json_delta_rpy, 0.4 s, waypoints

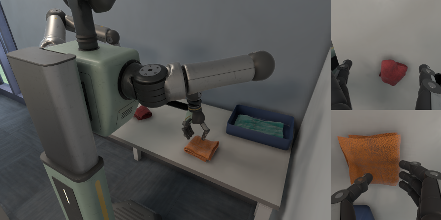R 370 -271 63, 1 -12 -99, 4 99 -12, 51, tips 0 -35 145, 23 33 146, 0 33 146, -23 33 146. L 434 256 155, 0 0 -100, 100 -7 0, 126, tips 0 76 145, 23 -103 129, 0 -74 147, -23 -101 131. Base. Camera -426 -589 726, 73 45 -52, 52 -85 -1

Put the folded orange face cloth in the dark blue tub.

{"right": {"position": {"x": -9.3, "y": 6.4, "z": -32.8}, "rotation": {"roll": 0.2, "pitch": 0.3, "yaw": 0.0}, "thumb": {"thumb_x": 0.0, "thumb_y": -0.4, "thumb_z": 0.0}, "index": {"index_x": 0.0, "index_y": 0.8, "index_z": 0.0}, "ring": {"ring_x": 0.0, "ring_y": 0.2, "ring_z": 0.0}}, "left": {"position": {"x": 0.0, "y": -1.1, "z": 0.2}, "thumb": {"thumb_x": 0.0, "thumb_y": -0.2, "thumb_z": 0.1}, "index": {"index_x": 0.0, "index_y": 0.1, "index_z": 0.1}, "middle": {"middle_x": 0.0, "middle_y": -0.2, "middle_z": -0.7}, "ring": {"ring_x": 0.0, "ring_y": -1.9, "ring_z": -1.8}}, "base": {"forward": 0.0, "left": 0.1, "turn_left": 0.0}}
